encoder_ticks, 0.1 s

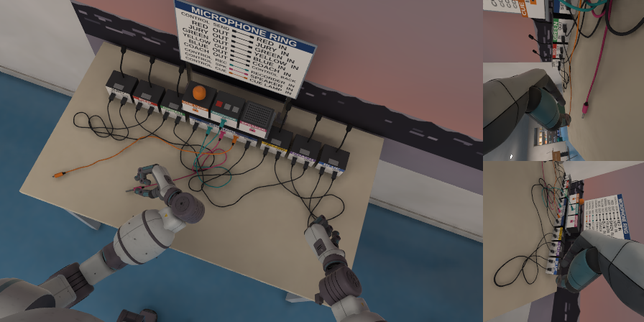R joints 123 94 -135 127 31 -23 -8, 561 -441 214, 62 -35 -70, 49 87 0, 11, tips 21 35 153, 23 80 155, 9 54 92. L joints 22 8 -36 106 -60 -115 16, 515 199 74, -30 76 -57, -90 -42 -10, 11, tips 21 -36 153, 23 -81 154, 9 -54 93. Torso joints 547. Base. Camera 218 -181 1477, 34 5 -94, 34 -94 7
3450,3118,507,3495,2399,1782,1958,11,21,35,153,23,80,155,9,54,92,2297,2137,1638,3255,1370,737,2236,11,21,-36,153,23,-81,154,9,-54,93,547,0,0,2048

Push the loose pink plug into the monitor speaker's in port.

3450,3117,506,3494,2397,1783,1961,11,21,36,153,23,80,155,9,54,92,2271,2105,1674,3216,1335,763,2261,11,21,-36,153,23,-81,154,9,-54,92,547,0,0,2048
